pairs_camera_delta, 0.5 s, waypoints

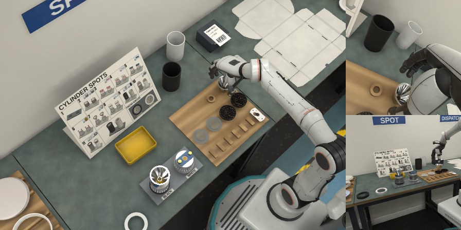R 217 -139 1698, -5 45 89, -56 -75 35, 90, tips 21 11 177, 34 122 178, 9 122 178, -14 57 94, -31 56 84. Base. Camera 1566, 4 -45 -89

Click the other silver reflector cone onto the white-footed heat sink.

position x=+26 y=-33 z=+31 rotation rx=+0.5 ry=+2.6 rz=+3.9 grip=+1 thumb thumb_x=+0 thumb_y=+0 thumb_z=+0 index index_x=+0 index_y=+0 index_z=+0 middle middle_x=+0 middle_y=+0 middle_z=+0 ring ring_x=+0 ring_y=+0 ring_z=+0 little little_x=+1 little_y=+0 little_z=+0
